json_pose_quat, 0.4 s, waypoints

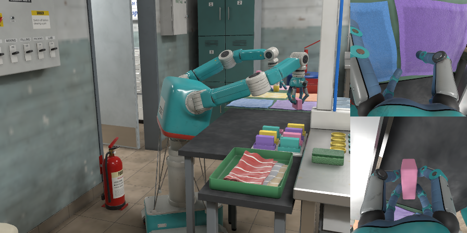R 552 -364 108, 1 0 -100, -65 76 0, 33, tips 0 -22 122, 24 0 122, 0 24 123, -23 0 123. L 612 42 110, 20 4 -98, 96 20 21, 43, tips 0 28 123, 97 0 108, 0 -29 123, -96 0 108. Base. Camera -312 -2133 509, 13 96 -24, 99 -14 -3
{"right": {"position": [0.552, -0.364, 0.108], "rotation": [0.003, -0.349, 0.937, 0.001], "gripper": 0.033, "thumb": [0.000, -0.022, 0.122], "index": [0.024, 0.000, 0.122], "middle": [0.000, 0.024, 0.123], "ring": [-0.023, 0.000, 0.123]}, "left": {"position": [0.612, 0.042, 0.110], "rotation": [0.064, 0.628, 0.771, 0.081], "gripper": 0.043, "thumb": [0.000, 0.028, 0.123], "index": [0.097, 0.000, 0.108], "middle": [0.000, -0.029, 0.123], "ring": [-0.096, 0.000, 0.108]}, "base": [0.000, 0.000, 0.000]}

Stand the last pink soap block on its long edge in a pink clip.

{"right": {"position": [0.466, -0.444, 0.109], "rotation": [0.000, -0.554, 0.833, 0.001], "gripper": 0.018, "thumb": [0.000, 0.008, 0.102], "index": [-0.018, 0.000, 0.090], "middle": [0.000, -0.019, 0.090], "ring": [0.019, 0.000, 0.090]}, "left": {"position": [0.612, 0.042, 0.111], "middle": [0.000, -0.028, 0.123], "ring": [-0.096, 0.000, 0.109]}}
